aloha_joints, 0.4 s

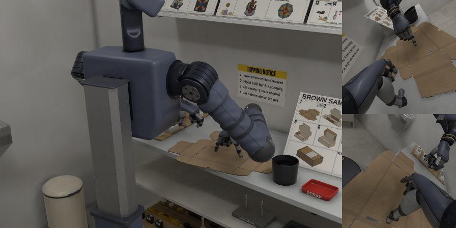R joints 25 32 -33 91 71 -76 -61, 472 -146 27, 0 0 -100, 5 100 0, 72, tips 15 -12 123, 15 106 124, 6 44 74, -10 40 66, -21 39 60. L joints 52 30 -64 74 91 -56 -54, 566 80 64, 1 -8 -100, -17 98 -8, 30, tips 16 -16 107, 16 -79 107, 6 -44 75, -10 -40 66, -22 -39 60. Torso joints 841. Base. Camera -1136 -872 878, 79 49 -36, 51 -86 -4
[0.903, 0.531, -1.118, 1.297, 1.582, -0.984, -0.941, 0.32, 0.016, -0.016, 0.107, 0.016, -0.079, 0.107, 0.006, -0.044, 0.075, -0.010, -0.040, 0.066, -0.022, -0.039, 0.060, 0.428, 0.553, -0.585, 1.592, 1.234, -1.335, -1.061, 0.75, 0.015, -0.012, 0.123, 0.015, 0.106, 0.124, 0.006, 0.044, 0.074, -0.010, 0.040, 0.066, -0.021, 0.039, 0.060, 0.841, 0.000, 0.000, 0.000]

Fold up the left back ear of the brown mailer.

[0.903, 0.530, -1.118, 1.295, 1.582, -0.984, -0.942, 0.32, 0.016, -0.016, 0.107, 0.016, -0.079, 0.107, 0.006, -0.044, 0.075, -0.010, -0.040, 0.066, -0.021, -0.039, 0.060, 0.423, 0.542, -0.591, 1.563, 1.227, -1.317, -1.084, 0.75, 0.015, -0.012, 0.123, 0.015, 0.106, 0.124, 0.006, 0.044, 0.074, -0.010, 0.040, 0.066, -0.021, 0.039, 0.060, 0.841, 0.000, 0.000, 0.000]
